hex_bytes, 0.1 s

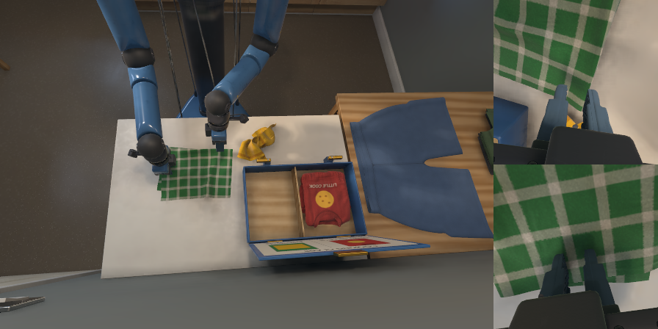R -234 932 284, 1 100 0, 7 -1 -100, 20. L -38 874 362, 1 98 -21, -7 21 98, 20. Base. Camera 947, 7 95 31, 100 -7 0

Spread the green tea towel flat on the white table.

7EF7D480A800800800C8C800800800800800800C8F800800800
